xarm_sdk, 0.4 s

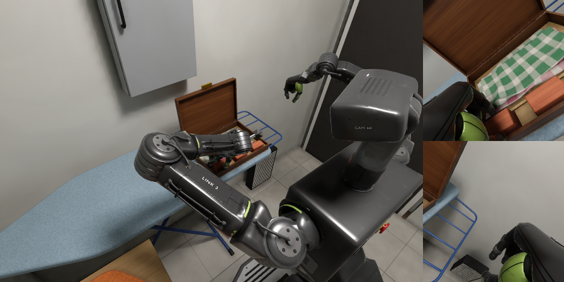R 487 -360 1046, 0 0 -100, 100 1 0, 10, tips 15 29 124, 16 64 125, 7 44 74, -10 40 66, -21 39 59. L 432 70 933, 1 1 -100, -100 -2 -1, 14, tips 15 -26 124, 15 -66 125, 7 -45 63, -10 -43 56, -22 -42 51. Base. Camera -69 456 1626, 61 -41 -67, -57 -82 -1
right.set_servo_cartesian([487.1, -359.8, 1046.4, -179.8, -0.3, 90.8])
right.set_gripper_position(87)
right.move_thumb(14.9, 29.1, 124.4)
right.move_index(15.6, 64.0, 125.0)
right.move_middle(6.6, 43.8, 74.0)
right.move_ring(-9.9, 40.2, 66.4)
right.move_little(-21.4, 38.7, 59.4)
left.set_servo_cartesian([431.9, 69.8, 933.2, -179.5, 0.5, -88.8])
left.set_gripper_position(124)
left.move_thumb(14.9, -26.4, 123.8)
left.move_index(15.3, -65.9, 124.8)
left.move_middle(6.7, -45.0, 62.5)
left.move_ring(-9.8, -42.7, 55.8)
left.move_little(-22.2, -42.0, 50.7)
base.move(0.0, 0.0, 0.0)

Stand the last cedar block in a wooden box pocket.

right.set_servo_cartesian([487.5, -359.6, 1046.2, -179.8, -0.2, 90.8])
right.set_gripper_position(91)
right.move_thumb(15.0, 28.8, 124.8)
right.move_index(15.5, 64.2, 125.0)
right.move_ring(-9.9, 40.2, 66.5)
right.move_little(-20.9, 38.9, 59.1)
left.set_servo_cartesian([432.4, 70.1, 932.1, -179.4, 0.5, -88.8])
left.set_gripper_position(154)
left.move_thumb(14.9, -23.2, 123.8)
left.move_index(15.2, -68.9, 125.0)
left.move_middle(6.7, -45.0, 62.4)
left.move_ring(-9.9, -42.4, 56.1)
left.move_little(-21.9, -42.0, 50.6)
base.move(0.1, 0.2, 0.0)
